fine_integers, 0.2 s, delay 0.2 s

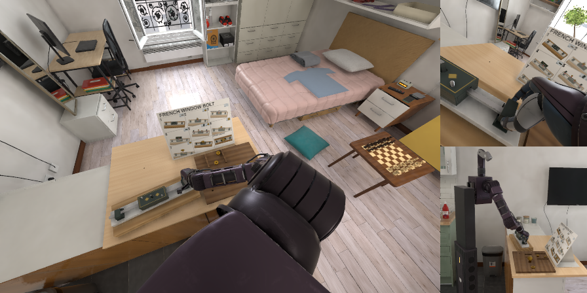R 421 -141 103, 13 27 -95, 94 -35 3, 21, tips 13 16 105, 12 61 105, 5 38 53, -9 36 47, -18 35 42. Base. Head -48 55. Camera 98 -56 810, 38 -42 -82, -74 -67 0
42078,-14077,10264,-24305,-16944,-3985,2059,1255,1589,10461,1182,6066,10515,531,3750,5289,-888,3568,4656,-1847,3534,4237,0,0,0,-8367,9591

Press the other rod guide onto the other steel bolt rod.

42156,-13805,9961,-24336,-16885,-3451,501,1392,3606,9964,1485,4118,9994,531,3752,5281,-907,3585,4638,-1808,3536,4228,4,4,1,-8363,9591
